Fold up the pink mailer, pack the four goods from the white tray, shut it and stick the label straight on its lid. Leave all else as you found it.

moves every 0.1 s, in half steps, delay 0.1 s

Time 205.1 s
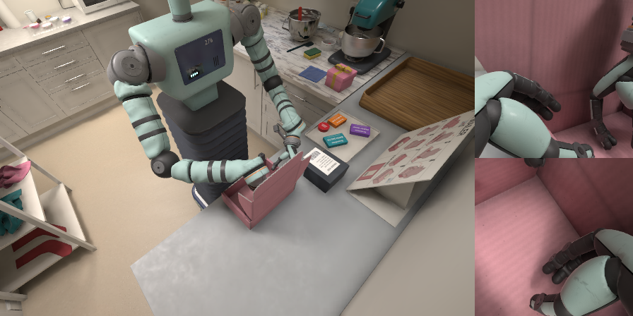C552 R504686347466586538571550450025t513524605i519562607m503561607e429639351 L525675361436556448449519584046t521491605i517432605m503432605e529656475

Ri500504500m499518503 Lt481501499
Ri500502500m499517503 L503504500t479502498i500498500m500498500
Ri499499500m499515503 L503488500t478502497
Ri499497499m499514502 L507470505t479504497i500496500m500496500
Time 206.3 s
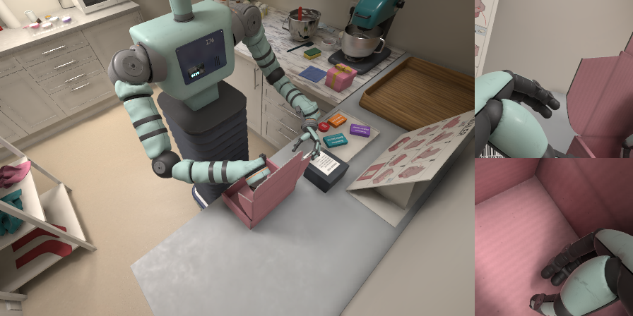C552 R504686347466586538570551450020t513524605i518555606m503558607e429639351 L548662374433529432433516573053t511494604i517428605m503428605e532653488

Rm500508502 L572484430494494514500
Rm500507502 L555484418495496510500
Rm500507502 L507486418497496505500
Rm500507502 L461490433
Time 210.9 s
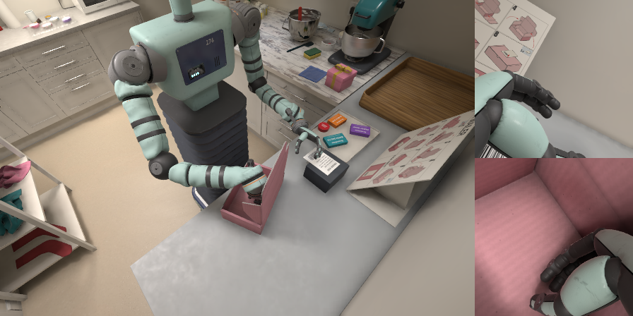C552 R499688343454586523584550481013t513524605i518550604m504548603e428637349 L549658372463518409409512540053t512493605i518428605m503428605e511661484

Rm499512504 L508496527500492500500
R491514502i501508502m499513505 L504498513
Ri501509502m499514505
Rm499514504 L499498499
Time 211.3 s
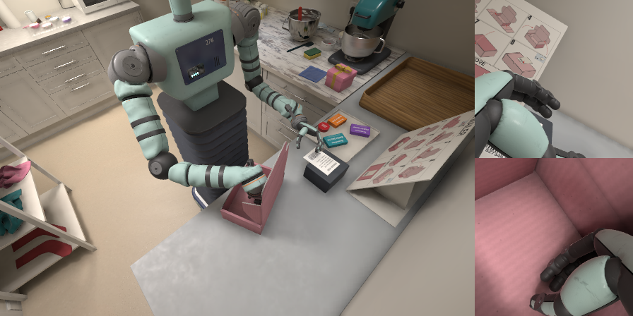C552 R499688343454586522584550481014t513524605i518551605m504550604e428637349 L550658377467518407407512535053t512493605i518428605m503428605e507661488

Ri501510502m499515504
Rm499516504
Ri501511502m499517505
Ri501512502m499518505 L502498496
Rm499518505 L500498494
Rm499519505
Ri501512503m499520505
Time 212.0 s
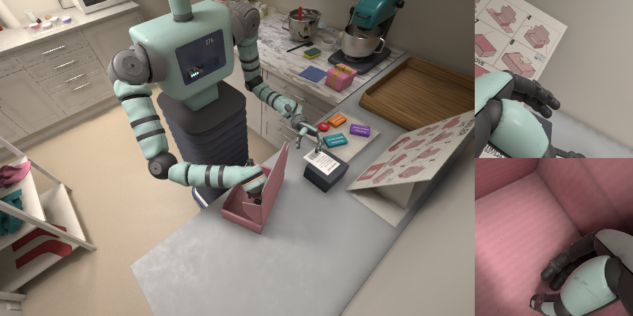C552 R499688343454586522584550481015t513524605i518552605m504551604e428637349 L550658377467518407407512535053t512493605i518428605m503428605e507661488

Ri501513503
Ri501513502m499521505
Ri501514502 L491498484
Rm499522505 L474500462
Ri501514502m499522504 L454500455
Rm499523504 L437500465500498500500
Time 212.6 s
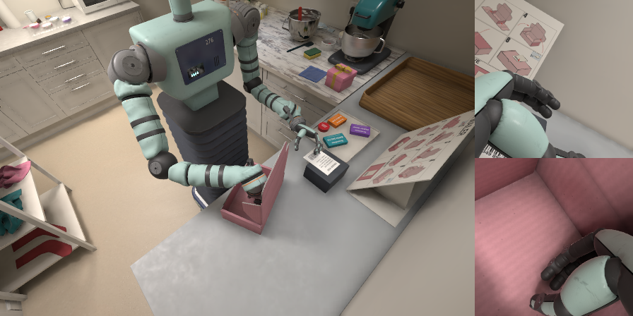C552 R499687343454586522584550481015t513524605i518553605m503551604e428637349 L547658373467518407407512535053t512493605i518428605m503428605e504662484

Ri501515502m499524504 L425504479e434498489
L421506487e447496507
Ri501515502m499524505 L441504491e478498514
Rm499524505 L473502494e517502519
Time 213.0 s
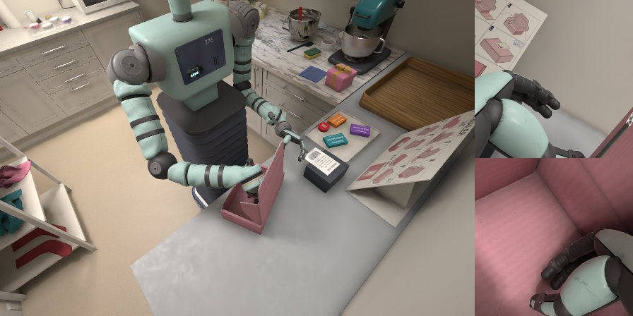C552 R499687343454586522584550481016t513524605i517554605m503552604e428637349 L532658368468518407407512534049t512490604i518428605m503428605e491662481

Lt501506500e541502519
Rm499525505 Lt501507500e546502518
Ri502515502 Lt501507500e545500514
Lt501507500e543498512
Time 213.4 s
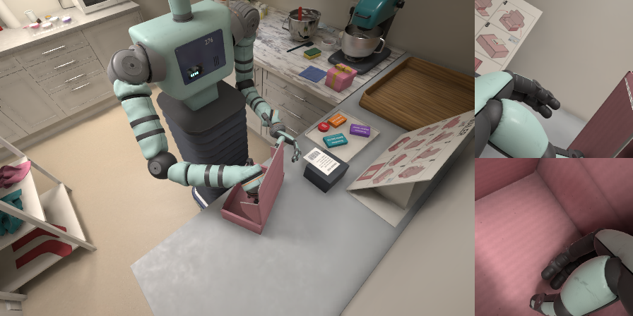C552 R499687343454586522584550481016t513524605i517554605m503553604e428637349 L528659368468518407407512535050t512490604i518428605m503428605e497662485

Rm499526505 Lt501507500e543496512
Le546496510
Rm499527505 Le549494510
Le555490507
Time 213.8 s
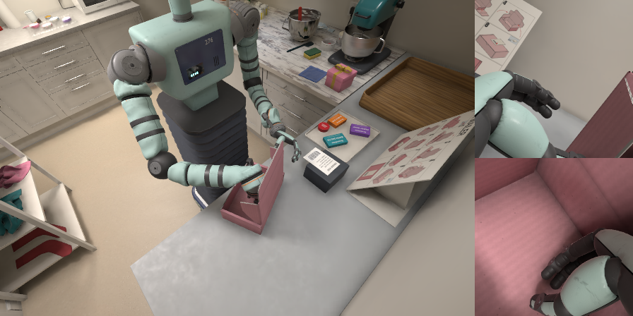C552 R498687343454586522584550481017t513524605i518554605m503553605e428637349 L528659368468518407407512535054t513494605i518428605m503428605e507661488

Ri502516502 Lt500503500i500501500m500501500e561486505
Rm499528505 L485500481t500497500i500505500m500505500e536494489
L464502460t500496500e493506466
L462502448t500496500i500505500m500505500e477508453
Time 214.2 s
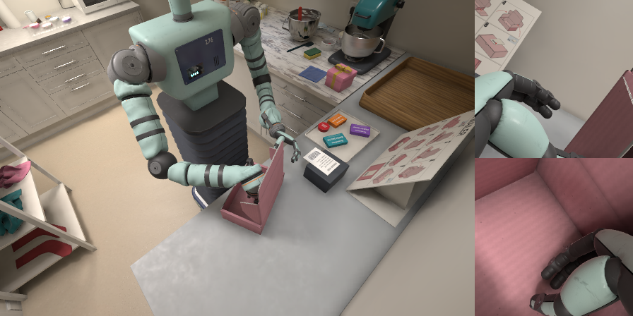C552 R498687343454586522584550481017t513524605i518554605m503553605e427637349 L527659367468518407407513535053t513495605i518430605m503430606e517659488

Rm500529504 L473500446t500496500i500505500m500505500e488504451
L486500451t500496500i500505500m500505500e498500456
L498500459t500496500i500502500m500506500
Rm499529504 L502500466t500501500i500499500m500506500
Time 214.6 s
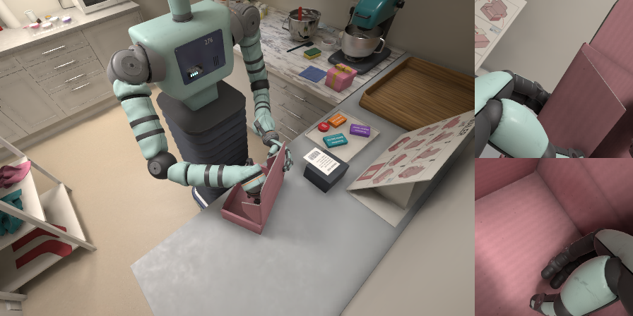C552 R498687343454586522584550481017t513524605i518554605m504553605e428637349 L520659357468518407407512535040t513489605i518436605m504436606e514660478

L502500472m500506500
L502500482m500506500
Rm499530504 L503500492t501493499i500504499m500501499
Lt501485499i500508499m500501499
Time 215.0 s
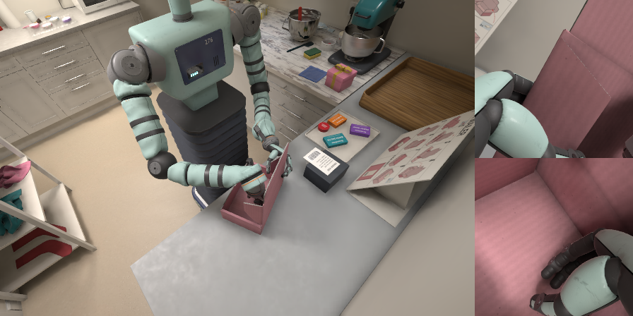C552 R498687343454586522584550481017t513524605i518554605m504553605e428637349 L520659352468518407407512535040t512491605i518435605m503442606e514660473

Ri501515502 Lt502480497i500511498m500503498
Li500509498m500507497
Rm499531504 Lt502482496i499511497m500509497
Lt502482496i499511498
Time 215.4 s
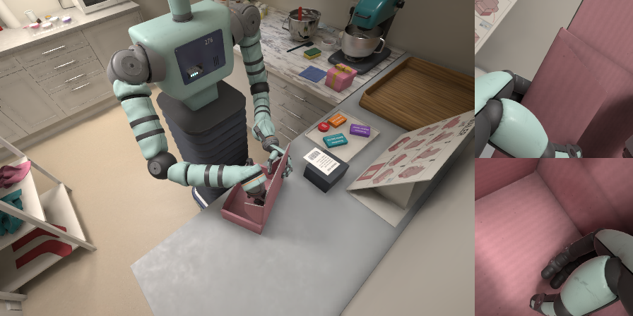C552 R498687343454586522584550481017t513524605i518554605m504553605e428637349 L520659351468518407407512534031t512484604i518440605m503442605e514660472

hold
Lt501487497i500509499m500508499
Li500509498m500509498
Rm499532504 Li500509498m501509498
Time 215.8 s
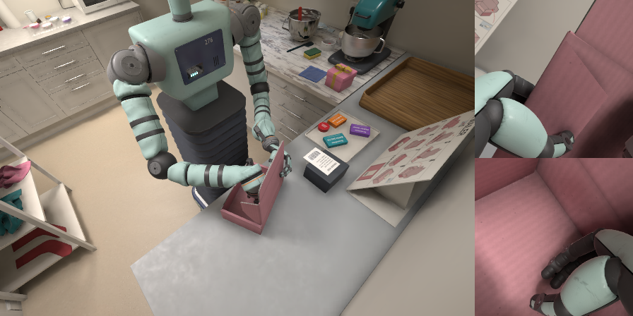C552 R498687343454586522584550481017t513524605i518555605m503553605e428637349 L520659351468518407407512535010t514470602i517448604m503448604e514660472

Lt500494499i500510497m501509497
Lm501509497
Lt500496499i500506498m500506498
L501500504t500499499i500501499m500501499
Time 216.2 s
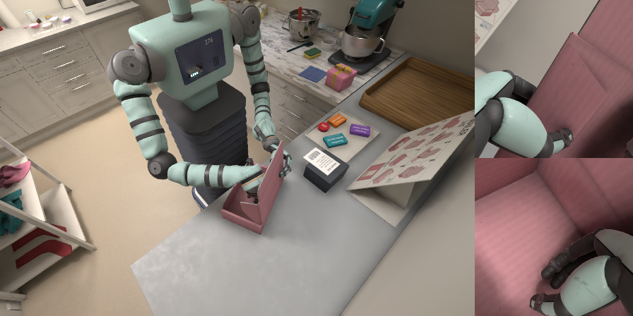C552 R498687343454586522584550481017t513524605i518554605m503553605e427637349 L520659351468518407407512534005t514468602i518451604m504451604e514660472

L504498513t500501500i500499500m500499500
L510498526t500502500i499499500m500499500
Rm499533504 L516498539t500502500i499499500m500499499
L521500551t500502499i500499499m500499498
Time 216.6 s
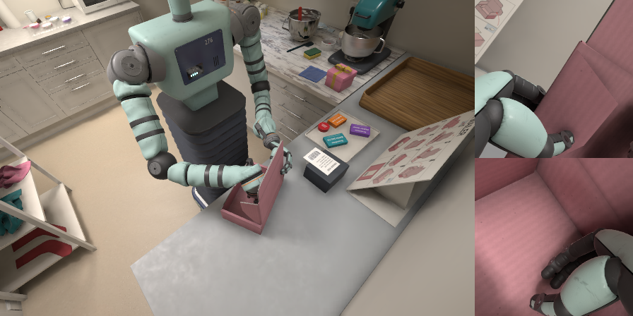C552 R498687343454586522584550481017t513524605i518555605m503553605e428637349 L521658356468518407407512535012t514471602i517446605m504446606e515660476

L524500559501500499500t500507500i500496499m500494498e522494561
L523500555512500495500t500514502i500491500m500489499
L519498545522500491500t499512502i500490500
Rm499533503 L513498529528500489500i500493501m500494501
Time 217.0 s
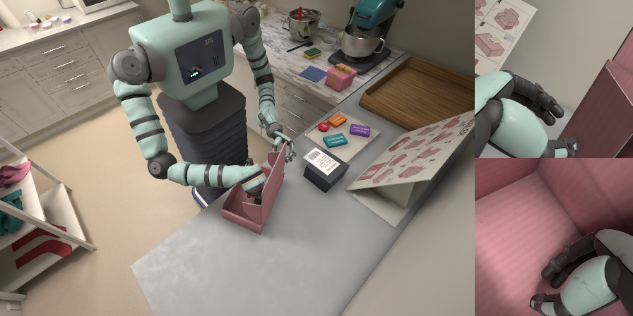C552 R498687343454586522584550481018t513524605i518555606m503554605e428637349 L525658368469524408407513535030t513481603i517439605m504438604e521658487

R497514500t500497500i501517501m499536502 L508498515532500488500t500504501
R493492501503500500500t500493500i501523500m500541500 L505498509535500488500
R490470504500500497500i501522499m500540499 L502498509536500486500e542480484
R487458504495502486500 L502496509535500485500e534484478
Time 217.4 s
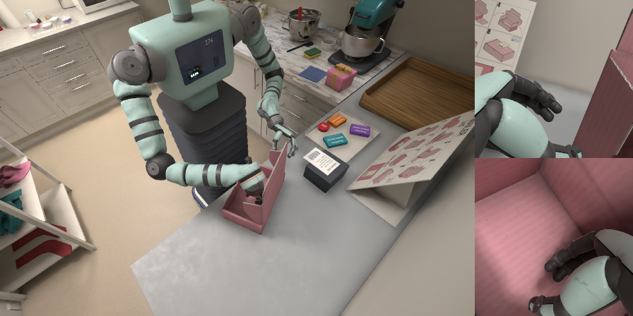C552 R497684343454586522585550481038t513520605i518571606m503570607e426637349 L527659373472549417408513538040t513486605i517434605m504434605e532653489

R481450503489502475500i500493500m500516498 L502494511533500486500
R476448506486500470500i499486500m500484501 L498494515533500486500
R473450508486500470500i499486500m500472501 L496492517535500485500t500503500i500498500m500498500
R468456507485506471500m500474500 L501494516535502485500t500509500i500492500m500492500
